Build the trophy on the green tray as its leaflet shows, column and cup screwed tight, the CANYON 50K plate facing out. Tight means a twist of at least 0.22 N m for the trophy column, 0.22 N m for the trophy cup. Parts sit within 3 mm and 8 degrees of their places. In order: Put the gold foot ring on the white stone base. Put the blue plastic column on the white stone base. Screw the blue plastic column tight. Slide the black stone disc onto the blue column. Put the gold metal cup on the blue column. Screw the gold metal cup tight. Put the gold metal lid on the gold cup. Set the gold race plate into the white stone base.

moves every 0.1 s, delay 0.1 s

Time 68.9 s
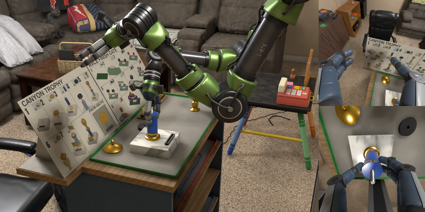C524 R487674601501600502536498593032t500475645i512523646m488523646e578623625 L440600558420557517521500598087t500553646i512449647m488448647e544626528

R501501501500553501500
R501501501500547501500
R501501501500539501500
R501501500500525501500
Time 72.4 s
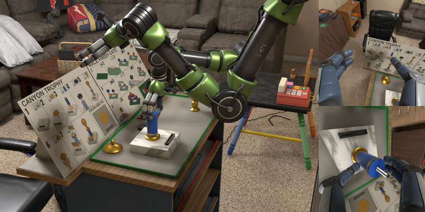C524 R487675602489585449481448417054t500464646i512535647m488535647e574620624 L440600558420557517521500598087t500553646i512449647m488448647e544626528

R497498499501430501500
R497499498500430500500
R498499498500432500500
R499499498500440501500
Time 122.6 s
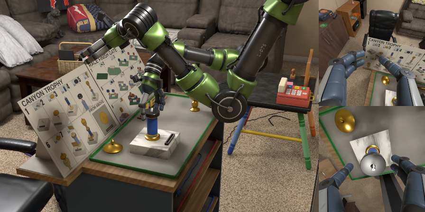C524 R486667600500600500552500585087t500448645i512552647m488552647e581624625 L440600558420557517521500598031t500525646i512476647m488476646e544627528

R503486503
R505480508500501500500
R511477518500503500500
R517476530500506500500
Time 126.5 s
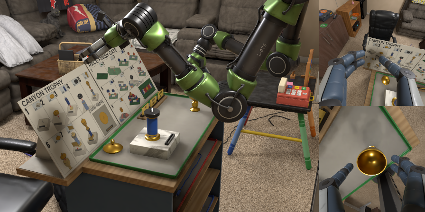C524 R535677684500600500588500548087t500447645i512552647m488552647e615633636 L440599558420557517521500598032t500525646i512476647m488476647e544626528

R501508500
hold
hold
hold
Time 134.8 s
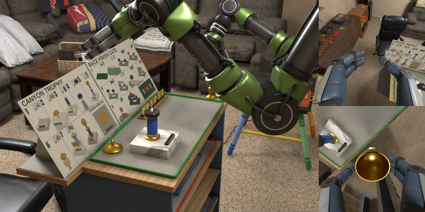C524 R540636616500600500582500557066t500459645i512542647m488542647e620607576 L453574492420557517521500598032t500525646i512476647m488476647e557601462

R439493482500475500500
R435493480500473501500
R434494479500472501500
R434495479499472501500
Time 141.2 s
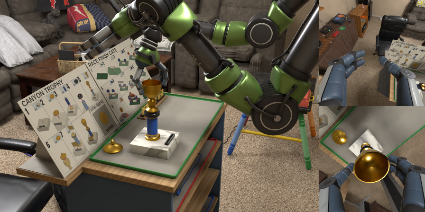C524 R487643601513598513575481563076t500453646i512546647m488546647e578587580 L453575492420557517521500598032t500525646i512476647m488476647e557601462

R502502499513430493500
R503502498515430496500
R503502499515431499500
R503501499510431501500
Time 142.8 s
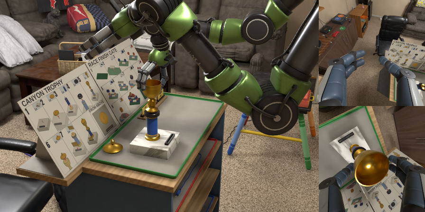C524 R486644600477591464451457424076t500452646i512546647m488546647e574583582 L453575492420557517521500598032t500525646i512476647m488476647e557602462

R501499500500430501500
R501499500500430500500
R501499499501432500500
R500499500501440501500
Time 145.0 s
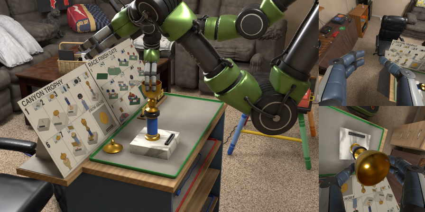C524 R487644601493591458487458410064t500458645i512540646m488539646e572581583 L453575492420557517521500598032t500525646i512476647m488476647e557602462

R503498498499570499500t500512499i500492500m500493500
R503498497499570499500t500511499i500493499m500494499
R503499497500570499500i500493499m500494499
R502499497500570499500t500512499
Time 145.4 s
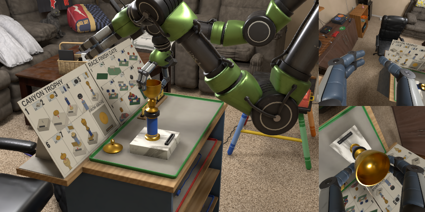C524 R487644601462591481420457458066t500457645i512540647m488539646e578587580 L453574492420557517521500598032t500525646i512476647m488476647e557602462

R502499497499570499500i500492499
R501499497499569500500t500513499m500493499
R501499497499569500500
R500499497499569500500
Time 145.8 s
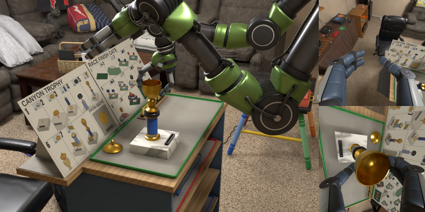C524 R487644601460590515415457531065t500457645i512540646m488539646e578588577 L453574492420557517521500598032t500525646i512476647m488476647e557601462

R500499497499570500500m500493500
R499499498499570500500
R499499498499570500500
R499498499500570500500
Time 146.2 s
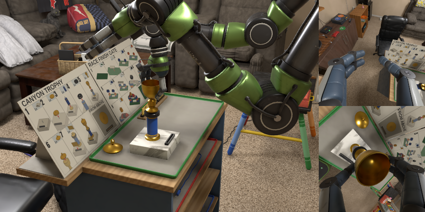C524 R487644601485591540466458584065t500457645i512540646m488540646e574584576 L453574492420557517521500598032t500525646i512476647m488476647e557601462

R499499499500570501500
R499499500500570501500
R499498500500569501500
R499498501500568501500
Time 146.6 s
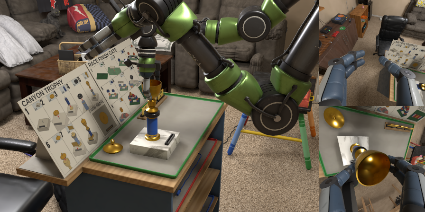C524 R487645601519590538540457581065t500458645i512540646m488540647e568578577 L453575492420557517521500598032t500525646i512476647m488476647e557601462

R500499501500560501500
R500499501500549501500t500511499
R501498501500531500500
hold
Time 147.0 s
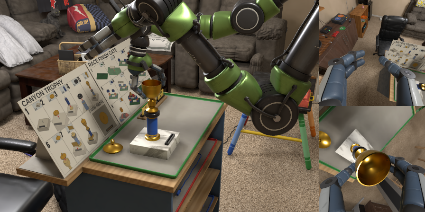C524 R487645601539591517582458538065t500458645i512541646m488540647e564574579 L453575492420557517521500598032t500525646i512476647m488476647e557602462

hold
hold
hold
Rt500508499i500493499m500494499
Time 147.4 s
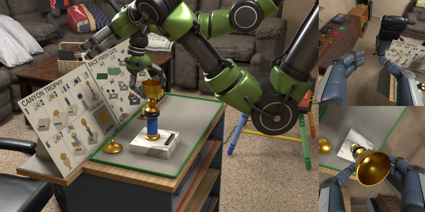C524 R487645601540591514585458531065t500458645i512541646m488540647e564574579 L453575492420557517521500598032t500525646i512476647m488476647e557602462

Rt500503500i500498500m500498500
Rt500499500i500501500m500501500
R502499500500497500500t500498500i500502500m500502500
R502499500500486500500t500497500i500503500m500504500
R502499500500472501500t500497500i500504500m500504500
R503499499500455501500t500497500
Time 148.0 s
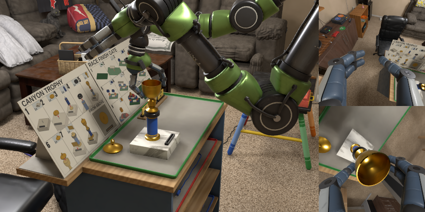C524 R487644601538591518582458539071t500455645i512543647m488543647e564574579 L453575492420557517521500598032t500525646i512476647m488476647e557602462

R504499499500442500500m500502500
R503499499500434500500t500499500
R503500499500431500500m500501500
R503500499500430500500
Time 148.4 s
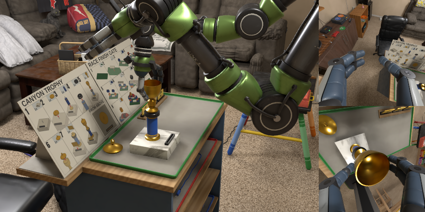C524 R487644601514591540530458585076t500453645i512546647m488545647e570581577 L453575492420557517521500598032t500525646i512476647m488476647e557602462

R502499500500430500500
R502499500500430500500
R502499501499431500500
R503500501500431500500
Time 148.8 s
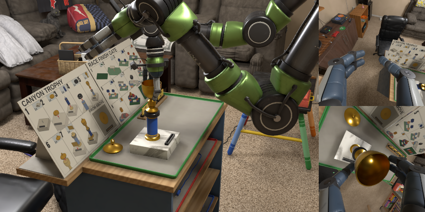C524 R487644601480590538457457580076t500453645i512546647m488546647e576586576 L453575492420557517521500598032t500525646i512476647m488476647e557602462

R502499501500431500500
R502500501500430500500
R501499501500430500500
R502499501500430500500
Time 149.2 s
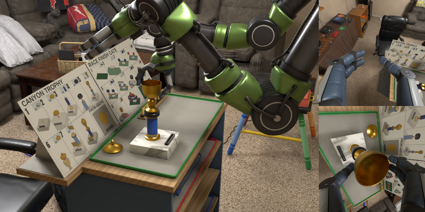C524 R486644601458590510412457522076t500453645i512546647m488546647e578588578 L453574492420557517521500598032t500525646i512476647m488476647e557601462

R502499501500431500500
R501499501500431500500
R501499500501430500500
R501499500501430500500
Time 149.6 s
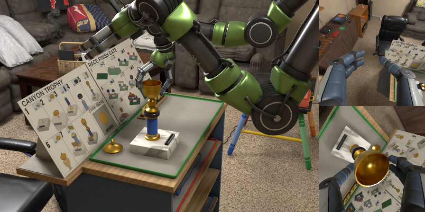C524 R486644601462590480420457458076t500453645i512546647m488546647e577587580 L453574492420557517521500598032t500525646i512476647m488476647e557601462

R501499500501430500500
R501499500501430500500
R501499500501430501500
R501499500500431501500
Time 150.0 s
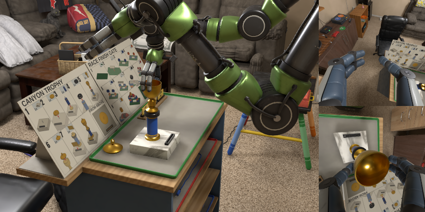C524 R487644600494591458487458410076t500453645i512546647m488546647e571580583 L453575492420557517521500598032t500525646i512476647m488476647e557602462

R501499500500432501500
R501499500501440501500
R501499500501451501500
R501499500501469501500
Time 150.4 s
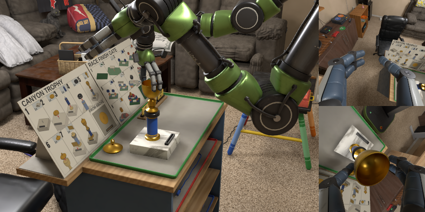C524 R487645600524591465550458425076t500453645i512546647m488546647e566575583 L453575492420557517521500598032t500525646i512476647m488476647e557602462

hold
hold
hold
hold
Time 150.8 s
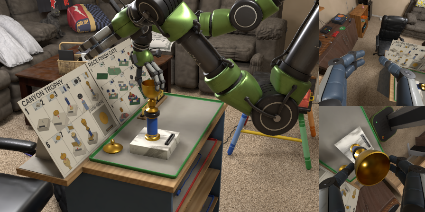C524 R487644601528591469560458432076t500453645i512546647m488546647e565574583 L453574492420557517521500598032t500525646i512476647m488476647e557602462

Rt500505500i500496500m500496500
Ri500495500m500495500
R502499500500501500500t500505500i500495500
R502499500500503500500t500501500i500499500m500500499
R503499500500514500500t500507500i500495500m500496500
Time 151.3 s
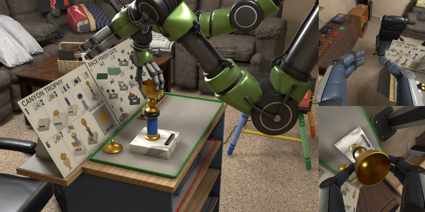C524 R487645601527591468559458431068t500456645i512542647m488542647e565574583 L453575492420557517521500598032t500525646i512476647m488476647e557602462

R503499500500528500500t500517498i500488499m500489499
R503499500499546500500t500524496i500483498m500483498
R504499500499558499500t500521496i500485498m500487498
R504499500499566499500t500520497
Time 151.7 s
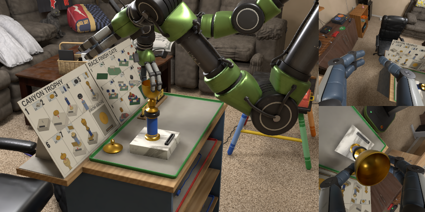C524 R487645601510591459523458412064t500458645i512540647m488539646e569578583 L453575492420557517521500598032t500525646i512476647m488476647e557602462

R504498499500569499500t500516498i500489499m500491499
R504498499500570499500t500513499i500491499m500493499
R504498498500570499500t500510499i500493499m500495499
R503499498499570499500t500509499i500494499
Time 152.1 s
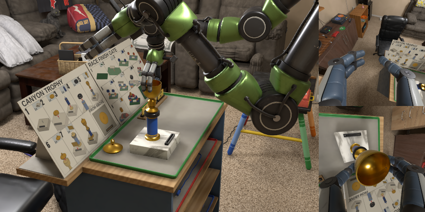C524 R487645601477591465451458423065t500458645i512540647m488539646e574584582 L453574492420557517521500598032t500525646i512476647m488476647e557602462

R503499497499570499500m500496500
R503499497499570500500
R502499497499570500500t500511500
R502499497499569500500t500511499i500493499m500495499
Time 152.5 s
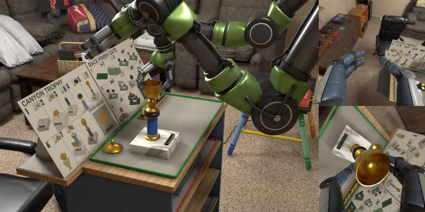C524 R487645601459591490413458476065t500458645i512540646m488539647e578587580 L453574492420557517521500598032t500525646i512476647m488476647e557602462

R501498497499569500500
R500499497499569500500
R500498497499570500500
R499498497499570500500
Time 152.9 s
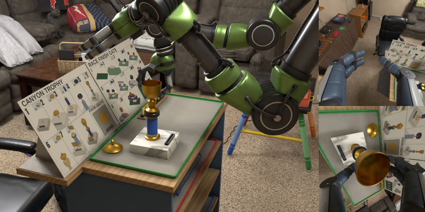C524 R487645601467591527429458556065t500458645i512540646m488539646e577587577 L453574492420557517521500598032t500525646i512476647m488476647e557601462

R499498498499570501500
R499498498500570501500
R499499499500570501500
R499499499500570501500
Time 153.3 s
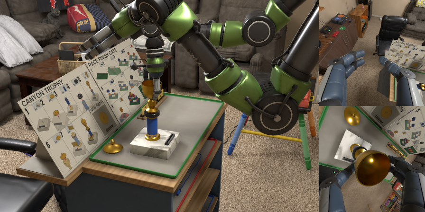C524 R487645601498590543494457590065t500458645i512541646m488539646e572583576 L453574492420557517521500598032t500525646i512476647m488476647e557601462

R499498500500570501500
R499498500500569501500
R499498501500568501500
R500498501500560501500
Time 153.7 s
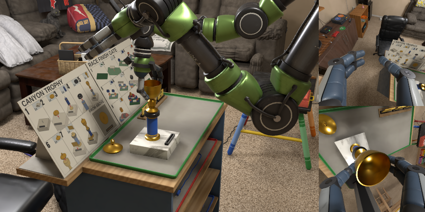C524 R487645601527590533555457572065t500458645i512541646m488540646e568578577 L453575492420557517521500598032t500525646i512476647m488476647e557601462

R500498501500549500500
R500498501500531500500
hold
Rt500509500i500492500m500494500
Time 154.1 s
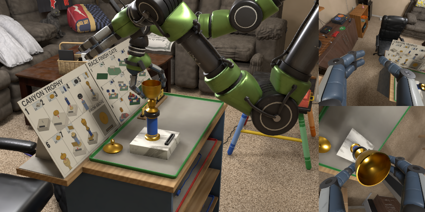C524 R487645601540591514585458532065t500459645i512541646m488540646e564573580 L453574492420557517521500598032t500525646i512476647m488476647e557602462

hold
R502498500501500500500
hold
Rt500510499i500490499m500492499
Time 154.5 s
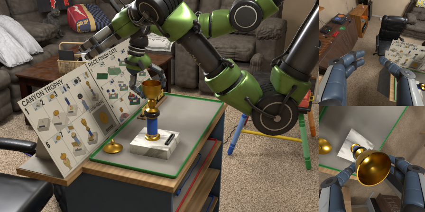C524 R487645601540591514585458531065t500459646i512541647m488540647e564573580 L453575492420557517521500598032t500525646i512476647m488476647e557602462

hold
R502499501500499500500t500505500i500495500m500496500
Rt500500501i500501500m500501500
Rt500498500i500502500m500502500
R502499501500499500500t500497500i500503500m500503500
R502499500500492500500t500496500i500504500m500504500
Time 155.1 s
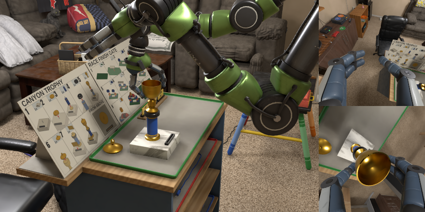C524 R487645601539591515585458531068t500457646i512543647m488542647e564574579 L453574492420557517521500598032t500525646i512476647m488476647e557602462

R502499500500479500500t500497500
R503499499500463500500i500502500m500503500
R504499499500448500500
R504499498500437500500t500499500
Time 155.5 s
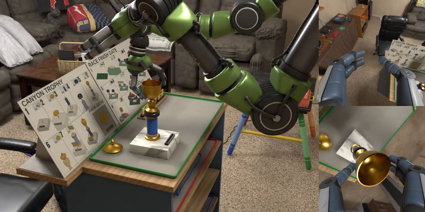C524 R487645601536591523577458548075t500454646i512546647m488545647e565575579 L453575492420557517521500598032t500525646i512476647m488476647e557602462

R503499499500432500500
R502499499500431500500
R502500500500431500500
R503500500500431500500
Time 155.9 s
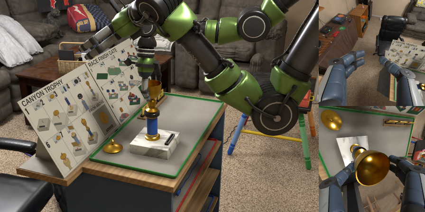C524 R487645601505590542512457590076t500453646i512546647m488546647e572583576 L453575492420557517521500598032t500525646i512476647m488476647e557602462

R503500501499430500500
R502499501499430500500
R502499501500430500500
R502499501500431500500
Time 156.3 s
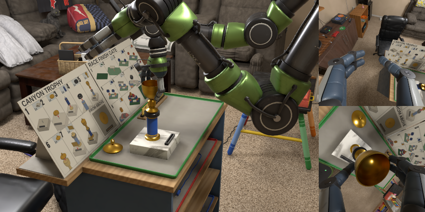C524 R487645601476591535449458575076t500453646i512546647m488546647e576587576 L453575492420557517521500598032t500525646i512476647m488476647e557602462

R502500500500431500500
R502499500500431500500
R501499501500430500500
R501499501501430500500
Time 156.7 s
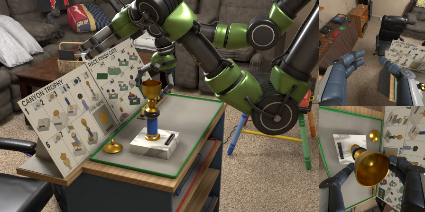C524 R486645601458590506411457513076t500453646i512546647m488546647e578588578 L453574492420557517521500598032t500525646i512476647m488476647e557601462

R501499501501430500500
R501499500501430500500
R501499501500430500500
R501499501500430500500
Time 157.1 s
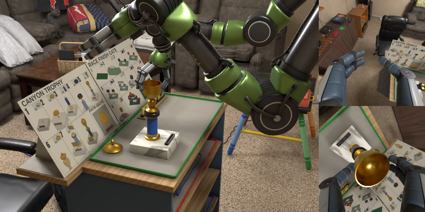C524 R486645601467590473430457442076t500453646i512546647m488546647e576585581 L453575492420557517521500598032t500525646i512476647m488476647e557602462

R501499501501431500500
R501499500501431501500
R501499499501431501500
R501499499500435501500
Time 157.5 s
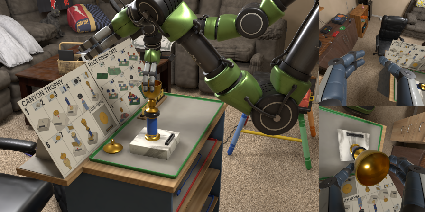C524 R487645600503590457505457410076t500453646i512546647m488546647e568577583 L453575492420557517521500598032t500525646i512476647m488476647e557602462

R501499500501444501500
R501499500501460501500
R502498500500478501500
R502499500500491500500
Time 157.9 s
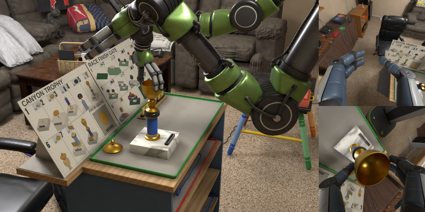C524 R487645600527591467557458429076t500453646i512546647m488546647e565574583 L453575492420557517521500598032t500525646i512476647m488476647e557602462

hold
hold
hold
R502498500t500503500i500496500m500496500
R502498500500501500500t500504500m500495500
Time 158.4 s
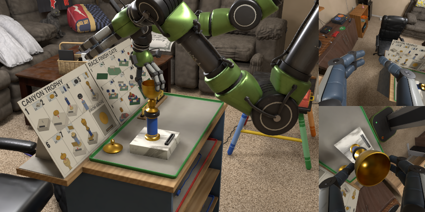C524 R487645601528591469560458432075t500453646i512546647m488546647e565573583 L453575492420557517521500598032t500525646i512476647m488476647e557602462

Ri500495500m500495500
R502499500500503500500t500504500i500496500m500496500
R502499500500514500500t500505500i500496500m500496500
R503499500500528500500t500518497i500487498m500488498
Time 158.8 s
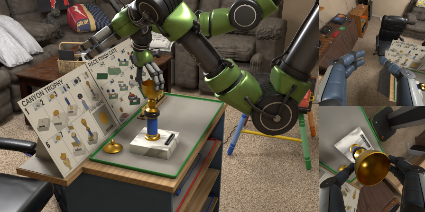C524 R487645601528591468558458431069t500456646i512542647m488541647e565573583 L453575492420557517521500598032t500525646i512476647m488476647e557602462

R503499500500546500500t500528493i500479496m500480496
R504499501500558500500t500527494m500481497
R504498500500566500500t500525495i500481497m500483498
R505498500500569500500t500519497i500486498m500487498
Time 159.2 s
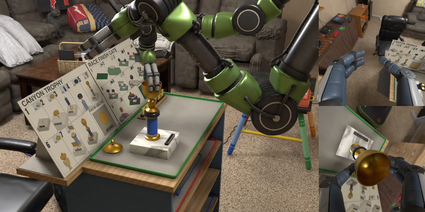C524 R487645601502591458505458409064t500458645i512540646m488538646e570579583 L453575492420557517521500598032t500525646i512476647m488476647e557602462

R504498499500570499500t500515498i500489499m500490499
R504498498499570499500t500512499i500491499m500493499
R504498498499569499500t500511500i500492500m500494500
R504499498499569499500t500510500i500493500m500495500
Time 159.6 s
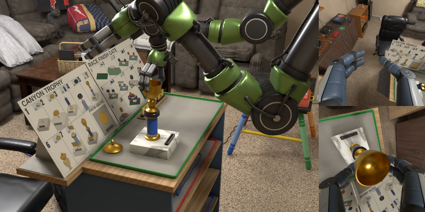C524 R486645601470591470436457436065t500457645i512540646m488538646e576585581 L453574492420557517521500598032t500525646i512476647m488476647e557602462

R503499497500569499500
R502499497500569499500t500512499i500492499m500493499
R502499496499569499500t500513499i500491499m500492499
R501499496499569500500i500490499
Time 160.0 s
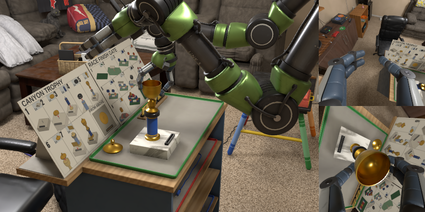C524 R487645601458591503409458504065t500457645i512540647m488539646e578588578 L453574492420557517521500598032t500525646i512476647m488476647e557602462

R501499497499570500500
R500499497499570500500i500491499
R500499497499570500500
R499499497499570500500
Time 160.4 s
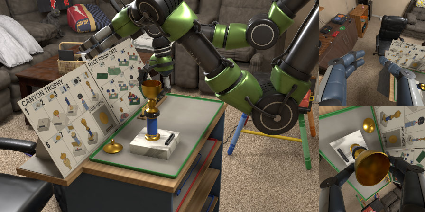C524 R487645601473591533442458569065t500457645i512540647m488539646e576587576 L453574492420557517521500598032t500525646i512476647m488476647e557601462

R499499498500570501500
R499499498500570501500
R498499499500569501500t500511499i500492499m500493499
R498499500499569501500
